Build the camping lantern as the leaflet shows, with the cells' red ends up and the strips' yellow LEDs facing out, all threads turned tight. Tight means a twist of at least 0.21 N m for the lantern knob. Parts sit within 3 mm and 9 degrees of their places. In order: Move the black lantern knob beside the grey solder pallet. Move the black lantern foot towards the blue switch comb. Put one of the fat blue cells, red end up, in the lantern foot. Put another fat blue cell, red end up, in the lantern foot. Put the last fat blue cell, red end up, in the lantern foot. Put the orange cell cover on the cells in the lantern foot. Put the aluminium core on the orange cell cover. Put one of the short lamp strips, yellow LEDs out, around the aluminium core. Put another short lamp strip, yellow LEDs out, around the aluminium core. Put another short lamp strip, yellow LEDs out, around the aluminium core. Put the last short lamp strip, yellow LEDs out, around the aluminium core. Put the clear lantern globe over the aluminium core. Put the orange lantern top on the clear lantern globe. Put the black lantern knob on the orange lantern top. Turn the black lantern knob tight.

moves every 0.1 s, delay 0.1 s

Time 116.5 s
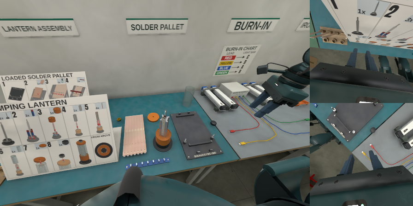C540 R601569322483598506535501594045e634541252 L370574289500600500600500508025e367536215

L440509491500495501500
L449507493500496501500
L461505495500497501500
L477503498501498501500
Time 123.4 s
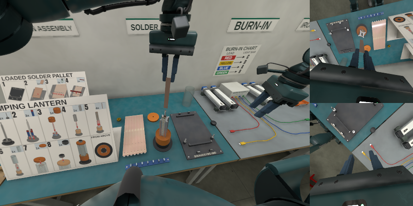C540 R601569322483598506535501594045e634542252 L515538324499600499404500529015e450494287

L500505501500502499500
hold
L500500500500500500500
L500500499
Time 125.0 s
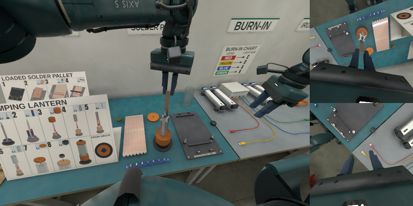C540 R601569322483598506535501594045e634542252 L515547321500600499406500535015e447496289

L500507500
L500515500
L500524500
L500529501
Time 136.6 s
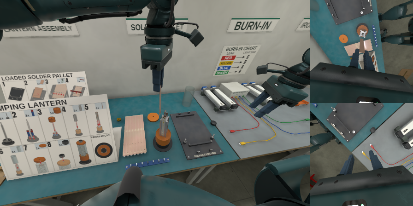C540 R601569322483598506535501594045e634542252 L506542320500600500464500407015e437494287

hold
hold
L504504498500500502500
L507508497500499503500
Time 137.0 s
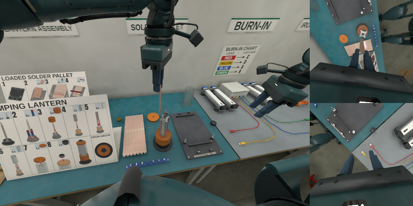C540 R601569322483598506535501594045e634542252 L506542320500600500464500407015e437494288

L507509497
L503508499
L501506499
L501505500
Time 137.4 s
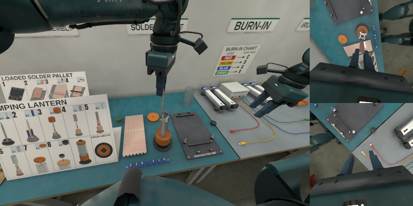C540 R601569322483598506535501594045e634542252 L508546319497600500465499406015e440495288

L501504500
L500505500
hold
L500501500
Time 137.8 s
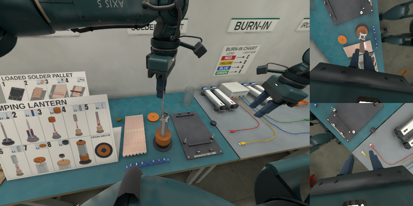C540 R601569322483598506535501594045e634542252 L508548319497600500465499406015e440496289

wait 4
L500499500
hold
hold
hold
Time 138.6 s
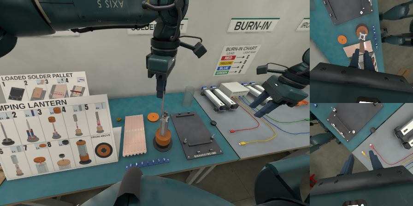C540 R601569322483598506535501594045e634542252 L508548319497600500465499406015e440496289

L500508500
L500516500
L500525500
L500529500
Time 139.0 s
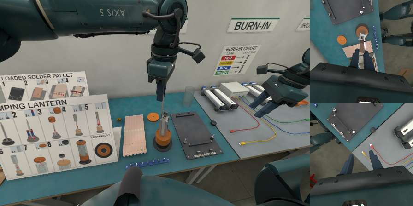C540 R601569322483598506535501594045e634542252 L508552319497600500465499406015e440497289

L500531500
L500532500
L500530500
L500528500
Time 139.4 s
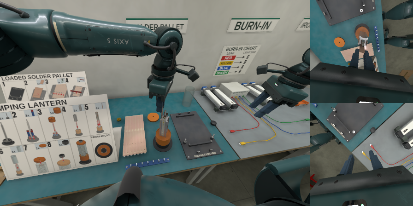C540 R601569322483598506535501594045e634542252 L508565319497600500465499406015e439502292

L500521500
L500514500
L500506500
hold
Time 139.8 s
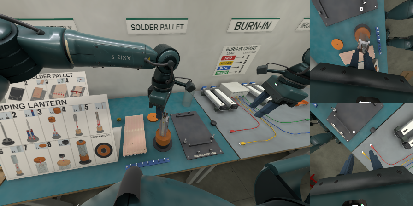C540 R601569322483598506535501594045e634542252 L508573319498600500465499406015e439507294

hold
L500501500500500501510
hold
L500500500500500500500
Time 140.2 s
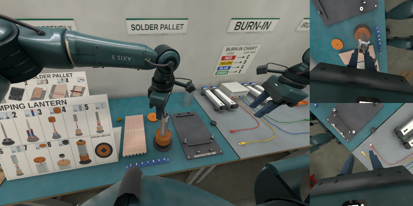C540 R601569322483598506535501594045e634542252 L508573319497600500465499406023e439507294

hold
L500498500
L500487500500500499500e499492496
L500475500e498487494
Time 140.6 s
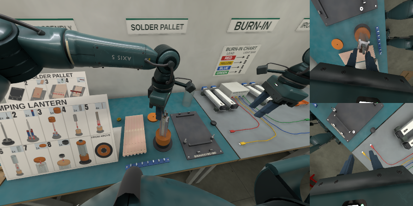C540 R601569322483598506535501594045e634542252 L508573319497600500465499406025e439507294

L501466499500500498500e498486493
L498465499500499498500e495486493
L482471496500494499500e481486490
L464481492500488500500e466488487
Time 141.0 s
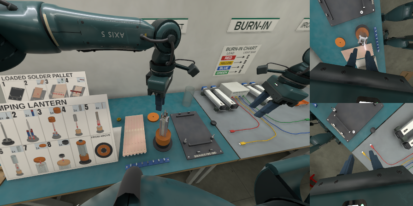C540 R601569322483598506535501594045e634542252 L507559318500600500466500406025e437501291

L449494489499484499500e452492484
L441503488499481500500
L438508487499480500500
L438509486500480500500
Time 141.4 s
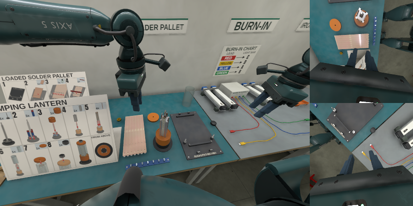C540 R601569322483598506535501594045e634542252 L485557314500600500490500400025e419497285

L437509486500480500500
L437509487499480501500e452507464
L437509487499480501500e456509461
L437508487500480501500e458514458
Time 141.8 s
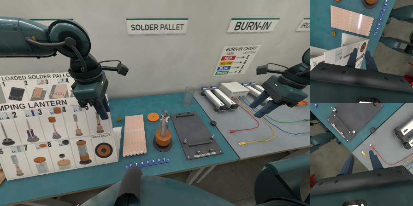C540 R601569322483598506535501594045e634542252 L458561309500600500520500402025e396500271

L437508487500480500500e461518456
L437509487499480500500e465521455
L437509487499480501500
L438509487499480501500
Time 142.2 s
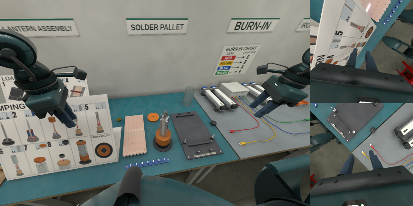C540 R601569322483598506535501594045e634542252 L432564303501600500548500412025e379508253

L437509487500480501500
L436509487500480501500
L436509487499479501500
L437508487499480501500
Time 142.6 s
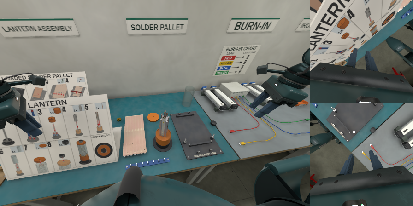C540 R601569322483598506535501594045e634542252 L405568298501600500571500430025e369520234

L436508487500480501500
L436508488500480501500
L436509488499480501500
L436509487499480501500
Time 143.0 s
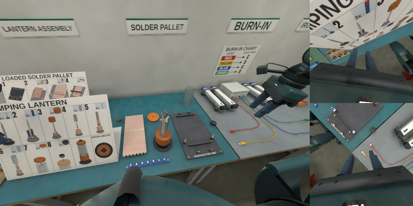C540 R601569322483598506535501594045e634542252 L379571293501600501589499454025e367531221

L435509487500479501500
L435508487500479501500
L436508487499480501500
L436508487499480501500
